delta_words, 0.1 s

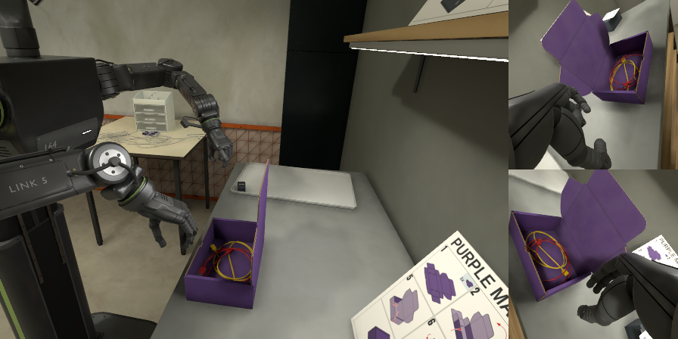R -149 364 470, 0 100 -1, 94 0 35, 27, tips 12 19 105, 18 59 105, 3 59 106, -11 59 102, -23 61 91. L -105 372 870, 0 100 0, -65 0 76, 27, tips 13 -12 90, 13 -67 92, 5 -37 63, -8 -34 56, -18 -33 50. Base. Camera 1392, 1 40 92, 100 -3 0

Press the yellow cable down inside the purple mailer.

R open 1t500500500m500501500r500500500l500499500 L right 0 open 10t502508510i501489510m499495520r499499513l500502507 B500500500
